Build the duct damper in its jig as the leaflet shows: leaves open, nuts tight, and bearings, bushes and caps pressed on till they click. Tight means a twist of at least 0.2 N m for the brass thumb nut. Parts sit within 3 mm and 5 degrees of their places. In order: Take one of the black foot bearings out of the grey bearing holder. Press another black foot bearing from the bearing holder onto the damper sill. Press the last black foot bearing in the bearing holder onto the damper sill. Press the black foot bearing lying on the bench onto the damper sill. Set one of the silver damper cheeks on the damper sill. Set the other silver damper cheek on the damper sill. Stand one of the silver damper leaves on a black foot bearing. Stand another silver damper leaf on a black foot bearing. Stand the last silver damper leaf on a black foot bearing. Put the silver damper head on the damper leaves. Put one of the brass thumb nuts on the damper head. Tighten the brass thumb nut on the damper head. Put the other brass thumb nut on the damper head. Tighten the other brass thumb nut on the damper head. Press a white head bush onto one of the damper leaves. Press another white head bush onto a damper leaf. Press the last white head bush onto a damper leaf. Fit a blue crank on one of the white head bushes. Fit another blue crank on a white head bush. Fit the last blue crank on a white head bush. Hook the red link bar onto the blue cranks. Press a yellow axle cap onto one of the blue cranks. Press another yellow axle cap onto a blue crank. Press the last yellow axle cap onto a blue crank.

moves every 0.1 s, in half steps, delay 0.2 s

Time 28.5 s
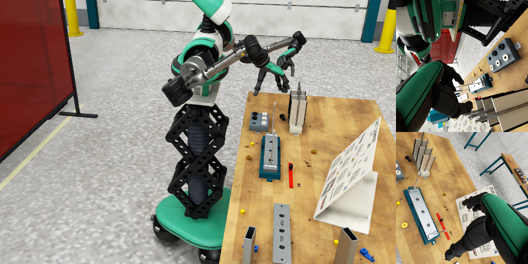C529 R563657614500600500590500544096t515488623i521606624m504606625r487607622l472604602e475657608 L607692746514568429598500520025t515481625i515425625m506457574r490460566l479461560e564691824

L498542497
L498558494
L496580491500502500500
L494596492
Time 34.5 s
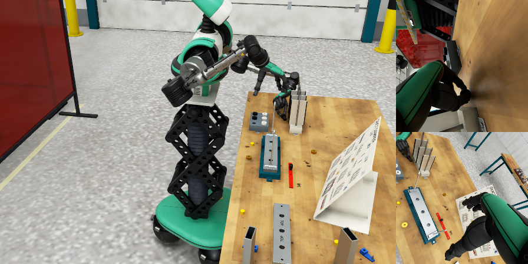C529 R563657614500600500590500544096t515488623i521606624m504606625r487607622l472604602e475657608 L608749747514569429598500519000t515465625i516442626m506456564r490459557l478459551e553705820

hold
Lt501488496m500499499r500499499
Lt501495498i501505498m500500502r500500501l500501501
Lt500507499i499492499m500501507r500501506l501502505
Lt501515500i499484500m500500507l500501506
Lt500517500i498483500m500500504r500501504l501501507
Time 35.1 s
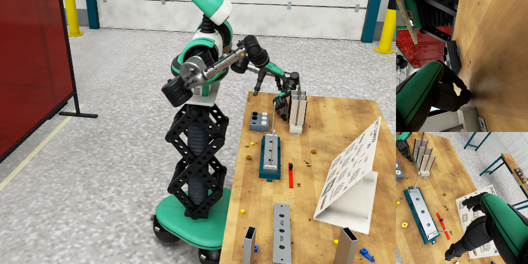C529 R563657614500600500590500544096t515488623i521606624m504606625r487607622l472604602e475657608 L608749747514569429598500519002t515465624i516442625m506456566r490459558l478459553e553705820

Lt500511500i499490500m500500502r500500502
Lt500504500m500500502r500500502
Lm500501505r500500502
Lm500501504r500500502
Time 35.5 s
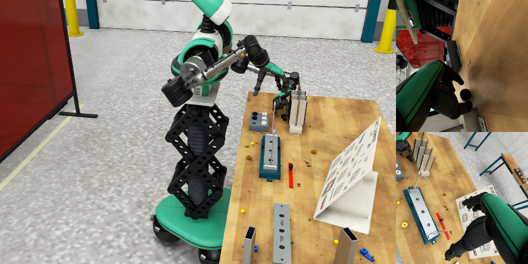C529 R563657614500600500590500544096t515488623i521606624m504606625r487607622l472604602e475657608 L608749747514569429598500519026t515481624i515425625m506456571r490459563l479461559e553705820

Lm500500502r500500502
hold
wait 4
L499494498
L497486500
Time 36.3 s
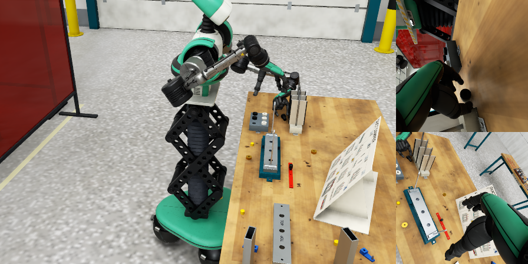C529 R563657614500600500590500544096t515488623i521606624m504606625r487607622l472604602e475657608 L608749747514569429598500519026t515481624i515425625m506456574r490460566l479461560e553705820

L498476501
L500470500
L500472500
L499480498
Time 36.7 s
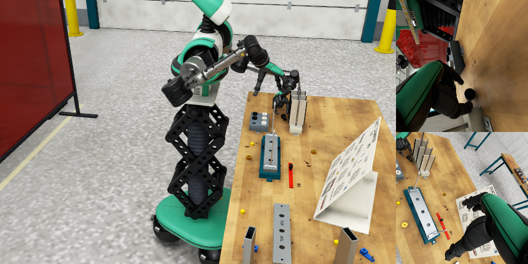C529 R563657614500600500590500544096t515488623i521606624m504606625r487607622l472604602e475657608 L607744747514569429598500519026t515481624i515425625m506456574r490460566l479461560e553704821

L500490500501500502500
hold
hold
hold
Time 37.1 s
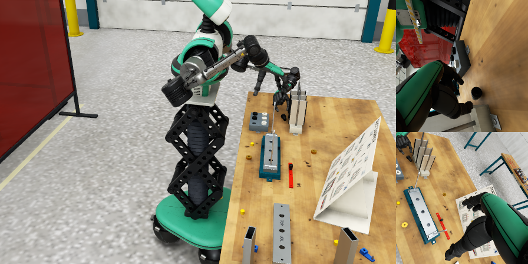C529 R563657614500600500590500544096t515488623i521606624m504606625r487607622l472604602e475657608 L607742747513569429598500519026t515481624i515425625m506456574r490460566l479461560e554703821

Lt500498500i500502500
L499502498t500493499i501506499m500500499r500500499l500500499
L499506496499502498500t500498500i500501500m500500501r499500500l500501500
L501508494499504498500t500495499i500505499m500500499r500500499l500500499
L502508493t500502501i500498501m500500501r500500501l500500501
L501508492500504500500
